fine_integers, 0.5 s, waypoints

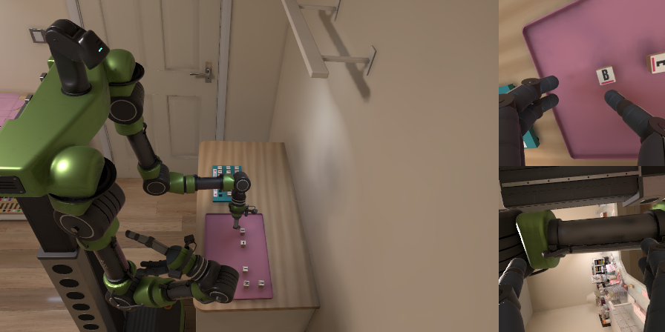R 176 -250 582, -95 29 -11, 10 -4 -99, 126, tips 0 -75 146, 12 74 147, -12 74 147. L 509 237 82, 20 19 -96, -37 -90 -25, 52, tips 0 35 145, 12 -34 146, -12 -34 146. Base. Camera 348 -781 1410, 12 71 -69, 99 -7 10
17625,-25050,58153,-14269,-10504,9471,12610,0,-7484,14559,1151,7362,14674,-1152,7362,14674,50918,23703,8154,-28459,5812,-2274,5206,0,3493,14480,1152,-3426,14619,-1152,-3419,14638,0,0,0

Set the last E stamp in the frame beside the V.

17628,-24971,58165,-14267,-10502,9467,12610,0,-7483,14560,1151,7361,14675,-1152,7361,14675,51672,15296,7286,-30974,1138,-396,5234,0,3454,14470,1151,-3417,14608,-1152,-3404,14633,0,2,-1
